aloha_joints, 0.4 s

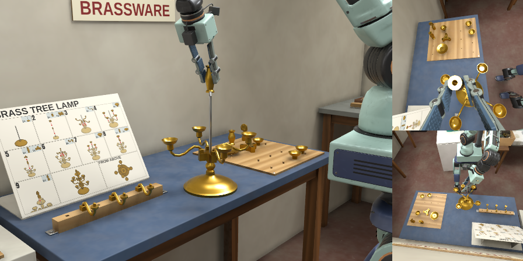R joints -39 30 -39 91 -11 63 91, 553 -39 330, 6 -46 -88, -99 -12 -1, 29. Torso joints 401. Base. Camera -206 958 460, 61 -76 -23, -78 -63 -1
[-0.673, 0.521, -0.687, 1.586, -0.184, 1.108, 1.590, 0.21, 0.401, 0.000, 0.000, 0.000]

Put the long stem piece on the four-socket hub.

[-0.757, 0.504, -0.706, 1.559, -0.179, 1.237, 1.728, 0.12, 0.401, 0.000, 0.000, 0.000]
